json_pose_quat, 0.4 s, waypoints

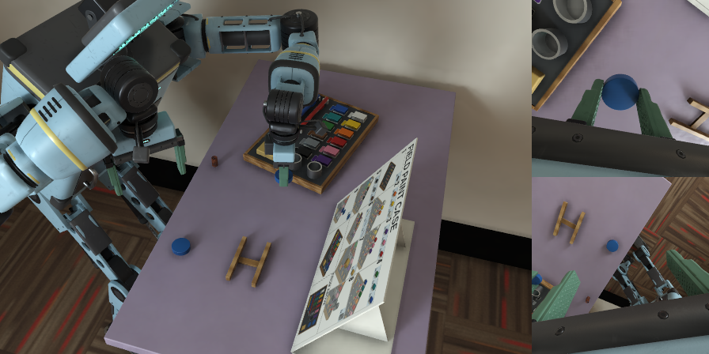R 404 -202 325, 0 0 -100, -52 -85 0, 110. L 491 134 92, 0 1 -100, 50 -87 0, 42. Base. Camera 978 -692 1060, -38 59 -71, 84 54 -1
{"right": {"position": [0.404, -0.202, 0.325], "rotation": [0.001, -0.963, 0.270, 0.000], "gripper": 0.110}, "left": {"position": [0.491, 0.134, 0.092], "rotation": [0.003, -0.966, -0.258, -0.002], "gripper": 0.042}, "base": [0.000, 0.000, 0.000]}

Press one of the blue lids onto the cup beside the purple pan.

{"right": {"position": [0.404, -0.201, 0.325]}, "left": {"position": [0.515, 0.217, 0.094], "rotation": [0.001, -0.966, -0.258, 0.001], "gripper": 0.032}}
